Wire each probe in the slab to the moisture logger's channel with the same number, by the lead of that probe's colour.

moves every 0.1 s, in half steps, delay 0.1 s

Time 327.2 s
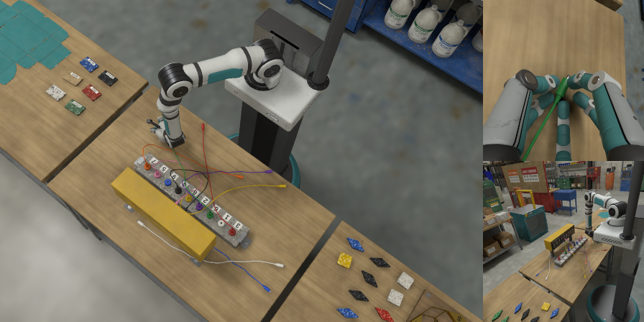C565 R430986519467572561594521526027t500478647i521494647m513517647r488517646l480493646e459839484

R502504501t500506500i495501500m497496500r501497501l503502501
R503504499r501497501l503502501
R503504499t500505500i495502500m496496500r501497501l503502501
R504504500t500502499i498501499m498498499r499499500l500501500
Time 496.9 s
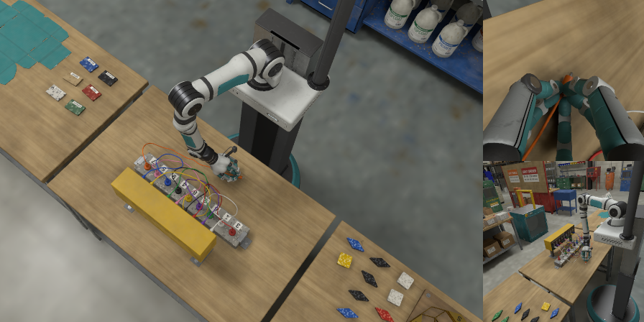C565 R517988461567572483455522413009t500487644i510497643m507510643r494511644l489494644e469841467

R502498501m497496498
R501490503r502494497
R501480503t500501500i499501499m499499499r500496498l502503498
R501474503t500502499i497501498m497497498r502494497l505504497
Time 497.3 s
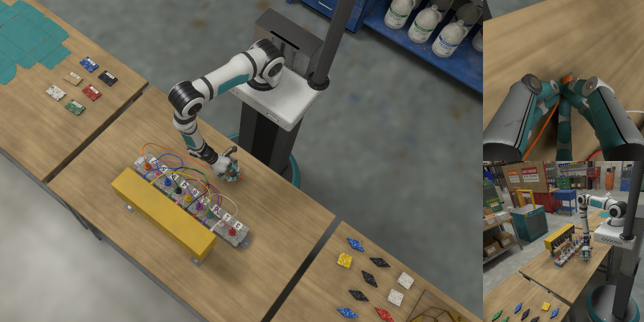C565 R517987461567572483455522413008t500487644i510497643m507509643r494511644l489494644e469841467

R502472501t500503499i496502498m497496498
R502468501
R501468503l506504497
R499472502t500504498i495502497m497496497r503493496
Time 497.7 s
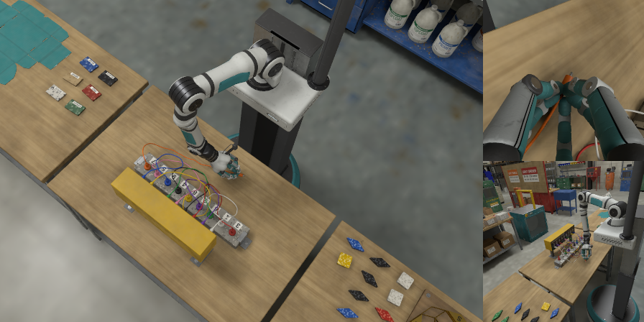C565 R518981461567572483455522413008t500487644i510497643m507509644r494511644l489494644e470835467

R499478502
R501488503
R501494503
hold
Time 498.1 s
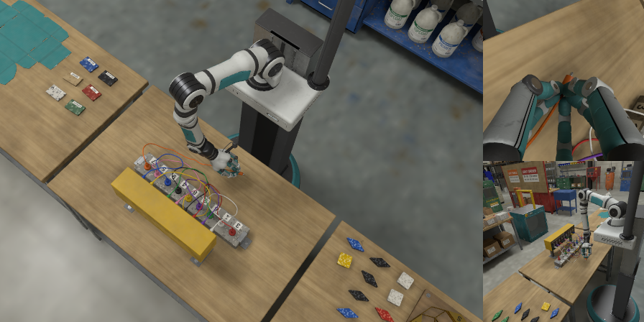C565 R517977461567572483455522413008t500488644i509497643m507509644r494511644l489494645e471830468

hold
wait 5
R499464502
R493428500500506500500
R467410492500528500500
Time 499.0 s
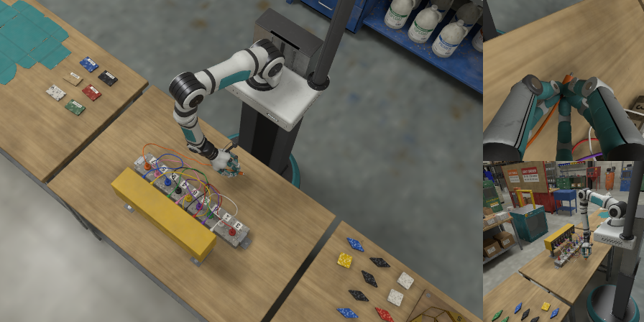C565 R517974461568572483455522413008t500488644i509497643m507509644r494511644l489494645e471828469

R443414487500548500500
R427430485500560500500
R425446482500562500500
R428458481500562500500
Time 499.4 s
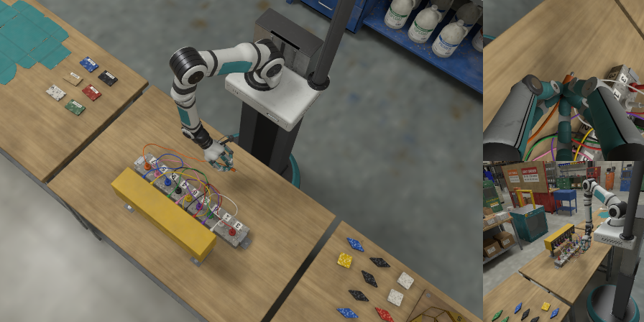C565 R507957458559572464431522431008t500488644i509497643m507509644r494511644l489494645e471810481

R430464482500562500500
R434466482500564500500
R436468483500562500500
R436470483500562500500
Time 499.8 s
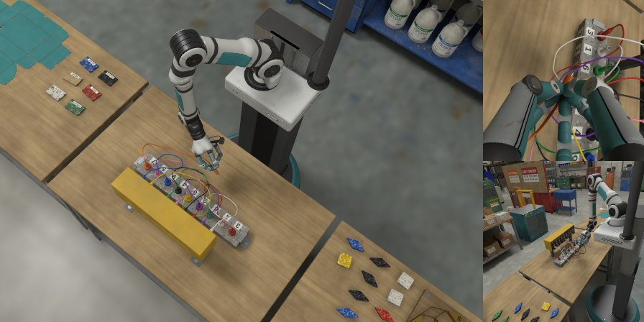C565 R491949453537573442407522469008t500488644i509497643m507509644r494511644l489494645e472802491

R435472480501562503500
R435472480501564503500
R433472479500564500500
R430474477500562500500
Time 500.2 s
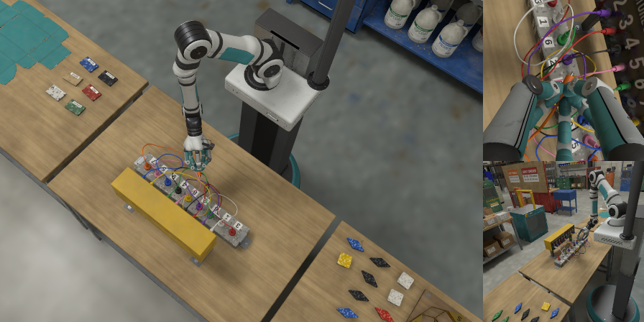C565 R476943448507573432403522514008t500488644i509497643m507509644r494511644l489494645e476796493

R425476474502562501500
R418482470501564503500
R414494468501562503500
R426524468502550501500
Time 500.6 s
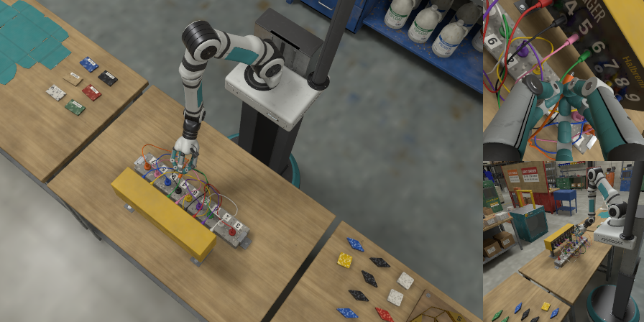C565 R458939443476574437420521555008t500488644i509497643m507509644r494511644l489494645e483791488

R443550471500536500500
R466556480499520502500
R485548489
R496532495
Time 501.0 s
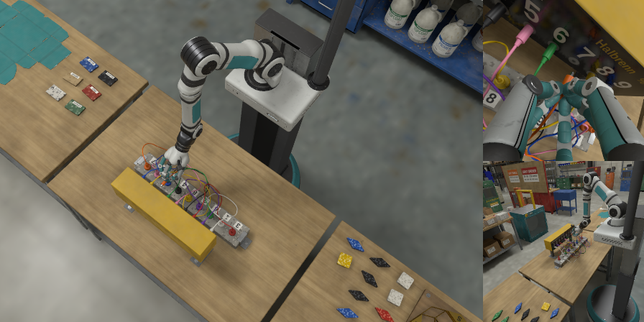C565 R445947437460574446438521575008t500488644i509497643m507509644r494511644l489494645e481799479

R499520497
hold
R502502501
hold
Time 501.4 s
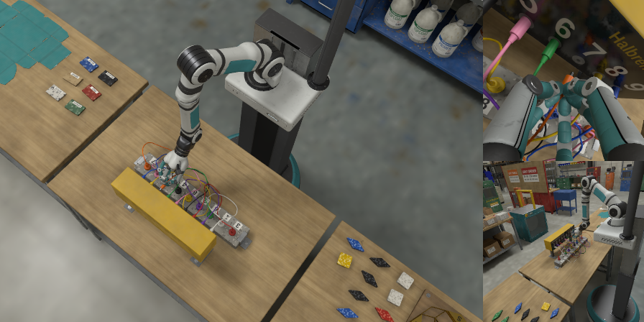C565 R444952436459573446438521576008t500488644i509497643m507509644r494511644l489494645e479805476

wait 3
R496498495
R490498489
R488498486
R488498486
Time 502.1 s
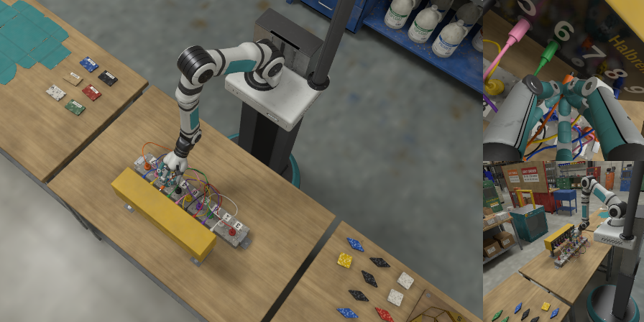C565 R444952434459573446438521576008t500488644i509497643m507509644r494511644l489494645e479805476

R491498488
R493498491
R494496494
R494496494
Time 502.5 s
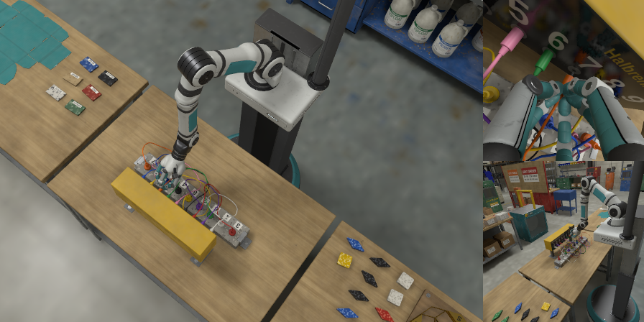C565 R441952431459573446438521576008t500488644i509497643m507509644r494511644l489494645e479805475

R496496495
R496496495l506504496
R496496495500500500500
hold
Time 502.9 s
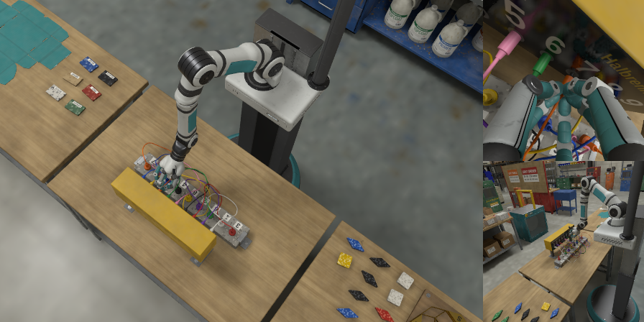C565 R441952430459574446438521576008t500488644i509497643m507509643r494511644l489494645e479805475

R497498498
hold
hold
hold
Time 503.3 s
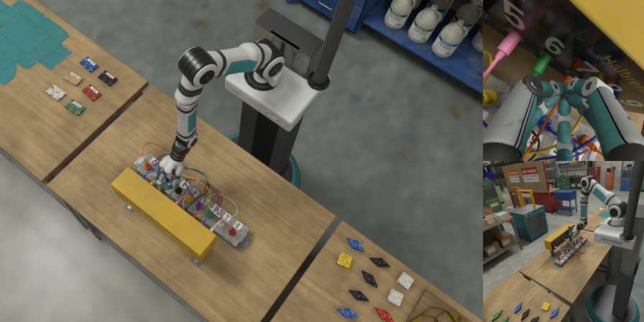C565 R440952430459574447438521576008t500488644i509497643m507509643r494511644l489494644e479805475

R495498497
R492498493
R489498491
R488496488
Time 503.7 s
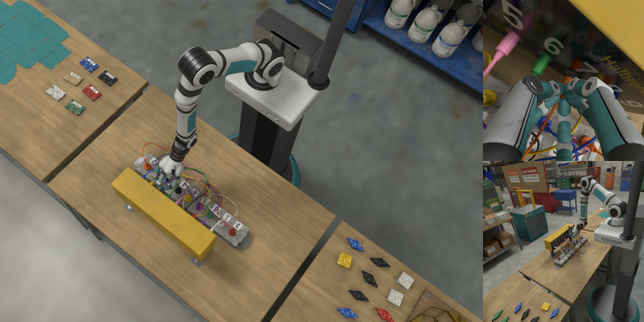C565 R440952430459574447438521576008t500488644i509497643m506509643r494511645l488494644e479805474

R488494488t500501499i498501499m499498499r502495498l504503498
R489494487
R489494484t500501500
R487494483i498501499
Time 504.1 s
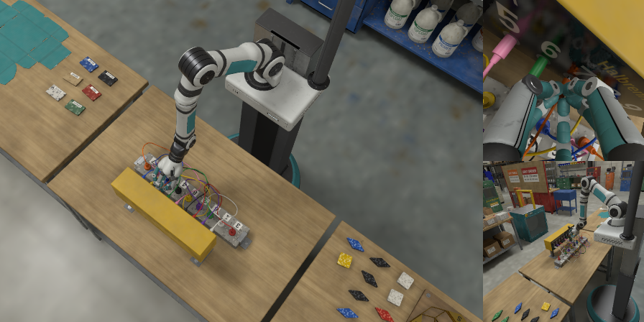C565 R439952429460575447438521576010t500488644i509497643m506510644r491512646l485495646e479805474

R485494482
R483494481
R484492484t500499501i501500501m501500501r505496498l506501498
R484490484t500499501
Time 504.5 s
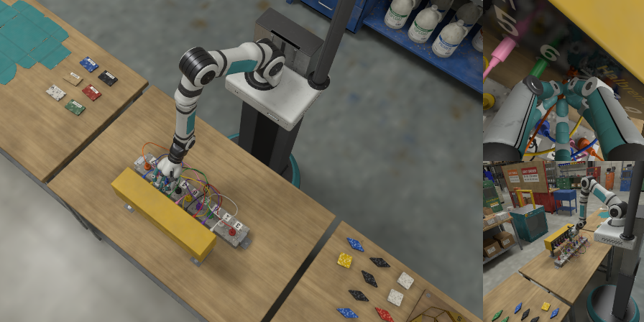C565 R439952428460575447438520576012t500488645i510497644m506510644r488513647l483496647e480805474

R486490485t500499500r506496497
R486490485t500503498i497501498m498497498r509493495l511501495
R486490485t500503498
R486490487
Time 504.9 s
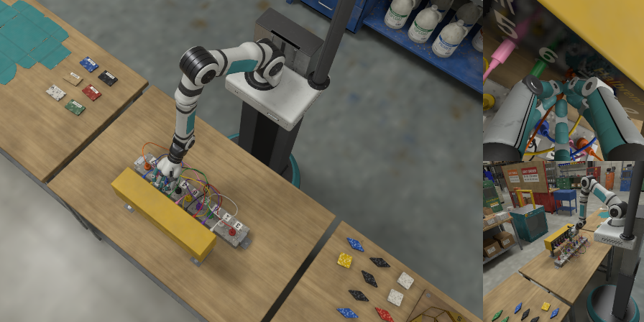C565 R439951428460575448438520576013t500487645i510497644m506510644r486514648l481497648e480804474

R486490487t500499500i501500500m501500500r508495496l509500496
hold
R488494486
Rt500502499i497501499m499497499r510492495l512501495
hold
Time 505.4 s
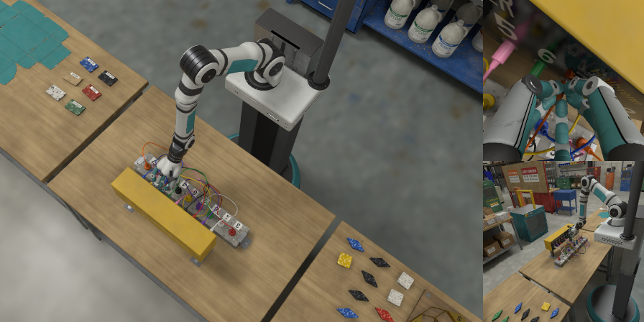C565 R438950428460575448438520576015t500486645i511496644m506510644r486514648l480497648e480804474

R488496486
R490500489i498501499m500498499r507493496l509501496
R490502489t500499500i501500500m502500500r505495496l507501497
R488504488r505495497
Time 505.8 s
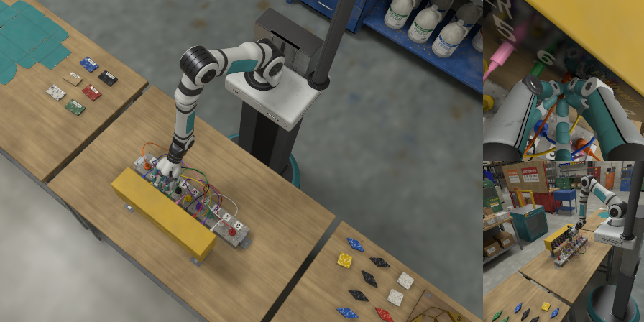C565 R438950428460575447438520576012t500487645i510497644m505509644r488514647l483496647e480804474

R488504486t500500501m501499500r505495497
R486500485t500503499i497501498m499497498r506493496l509502496
hold
R486496485
R486494485t500501500i498501500m500498500r505494497l508502497
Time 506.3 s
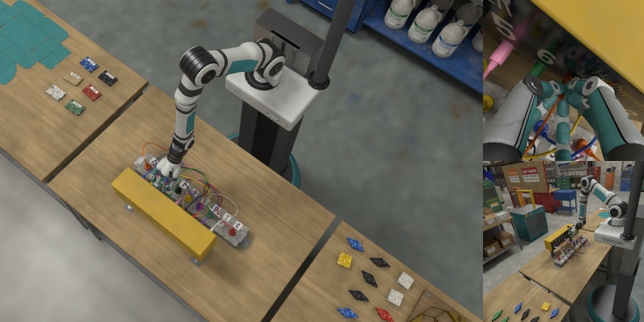C565 R438951428460575447438520576011t500488645i510497644m506509644r490514646l484495646e480805474

R486492485t500499501i500500501m501500501r504495498l506501498
R486492485
R488492486l507501497
Rt500502498i497501498m499497498r508492495l511502495
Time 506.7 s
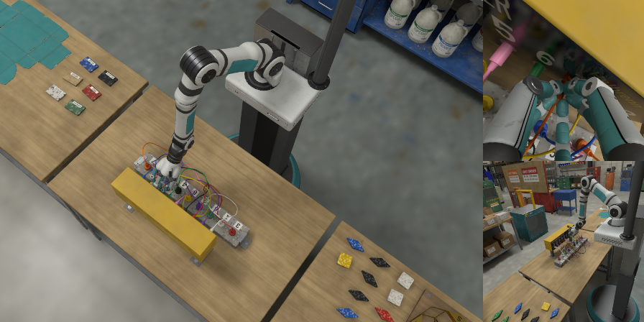C565 R438950427460575447438520576013t500487645i511497645m506510645r487514648l482496647e480804474

R488494486
hold
Rt500499500i501500500m501500500r507495496l508501496
Rt500499501
R488494488t500499501m502501501r506495497l507500497
R492494493t500497501i505498502m503503502r504498498l504499498
R495494497t500493501i509497502m506506502r502501499l500498499
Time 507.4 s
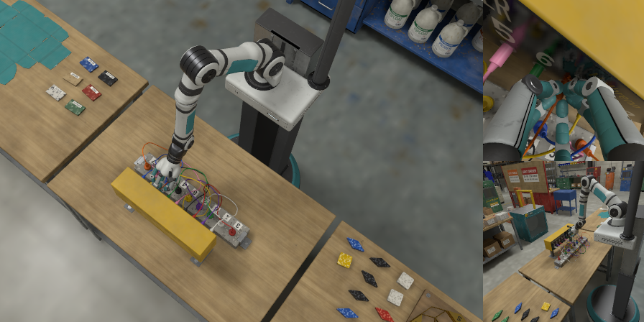C565 R438950427460575447438520576014t500487645i510497644m506510644r487515648l481496647e481804474

R500492500t500492501i510497502m506506502r501503499l499498499
R507486509i512496503m504505501l498498499
R516478521i513496505
R524466535i512496504l499499500
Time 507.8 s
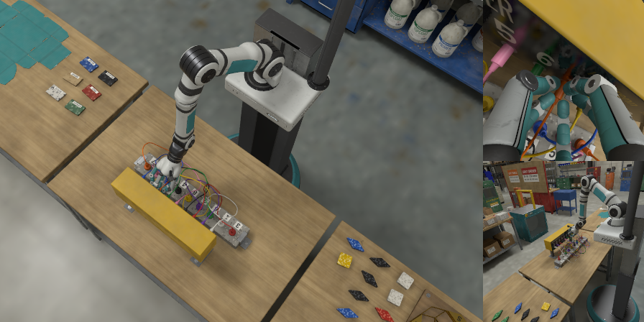C565 R438949428459574446438521576026t500479646i514496644m512516646r488517647l480494646e481803475

R534456545i504498501
R530458541i499500500
R515476522i497501499
R503494506
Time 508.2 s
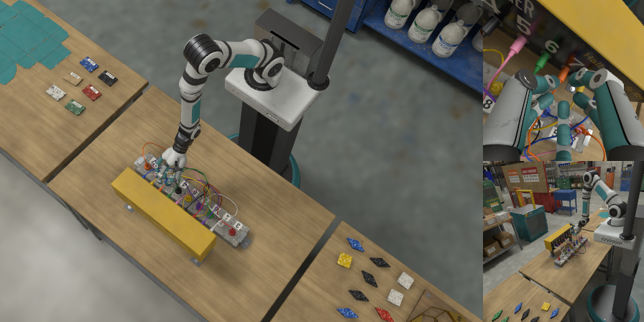C565 R444941435459574446438521576028t500478646i524492647m513518646r487518647l479493646e484794480

hold
hold
hold
R506470510t500498500i501500500m501502500r499502500l498500500
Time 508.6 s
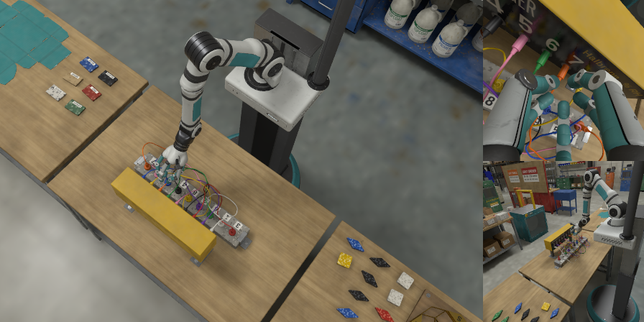C565 R444940436459574446438521576028t500478646i522493647m513518647r487518647l479493646e485794481

R510444515t500495500i504499500m503504500r496505500l495499500
R511432516t500492500i508498500m505507500r495507500l492497500
R511434516t500490500i510497500m506509500r493509500l490497500
R510434515t500489500i511496500m507510500r493509500l489496500
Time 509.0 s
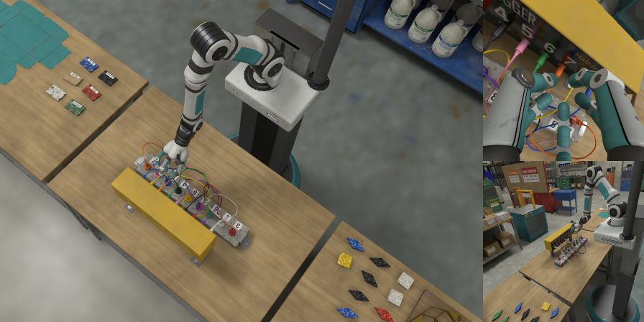C565 R446931438459574446438521576037t500473646i525492646m515521646r485521647l475492646e491786486

R511436516t500489500i511496500m507510500r493509500l489496500
R511436516t500489500i512496500m507510500r493510500l489496500
R510438515t500489500i512496500m507509500r493510500l489496500
R506460510t500491500i509497500m506507500l491497500
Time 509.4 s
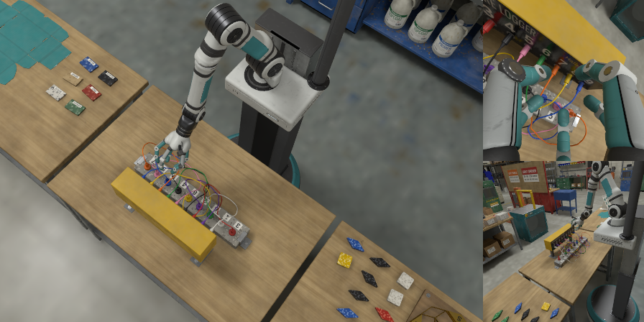C565 R448917441459574446438521576064t500460646i538488647m523532646r477532647l462488646e502775495

Rt500495500
hold
Rr499501500
hold
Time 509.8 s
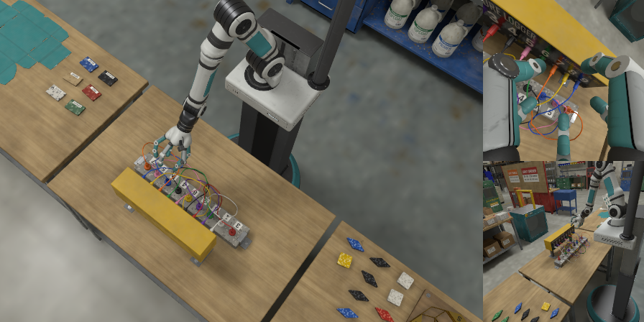C565 R449913442459574446438521576081t500451646i546485647m529539646r472539647l454485646e506772498

hold
hold
hold
hold
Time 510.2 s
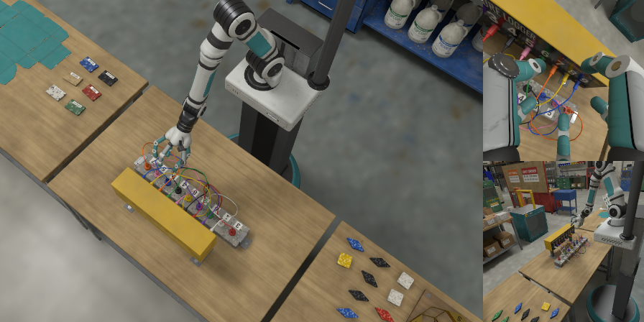C565 R449913442459574446438521576082t500451646i547485647m529539646r471539647l453485646e506772498

hold
hold
hold
hold
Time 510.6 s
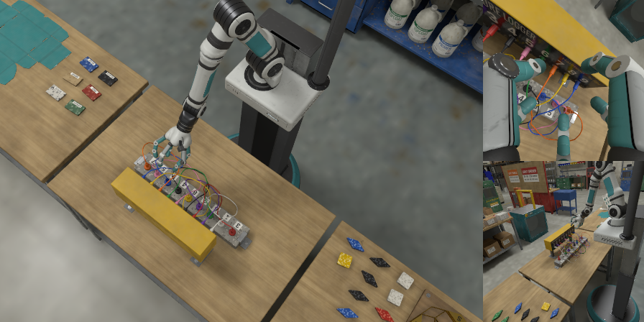C565 R449913442459574446438521576082t500451646i547485647m529539646r471539647l453485646e506772498

done
